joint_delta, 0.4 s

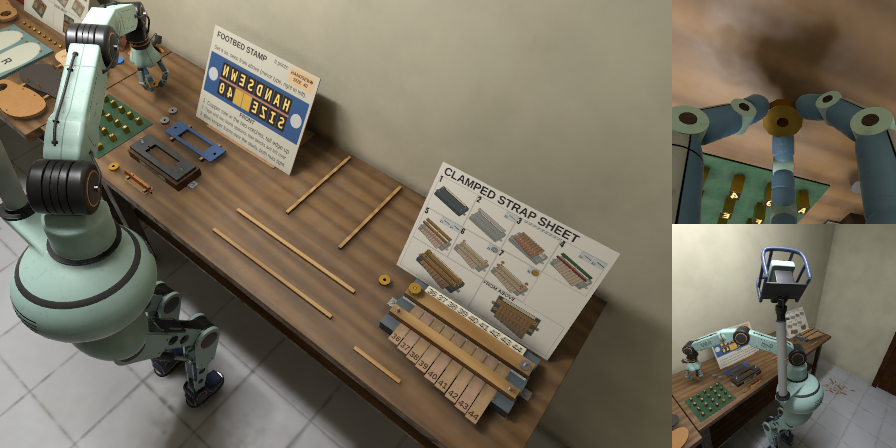R joints -42 60 48 -6 65 143, 490 458 865, 1 1 -100, -15 -99 -1, 23, tips 0 -21 146, 17 9 146, -17 9 146. Torso joints 268. Base. Camera -237 -932 1954, 47 39 -79, 64 -77 0

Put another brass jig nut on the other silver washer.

R480412566499525518485t500511495i484491491m516492492 B500500500
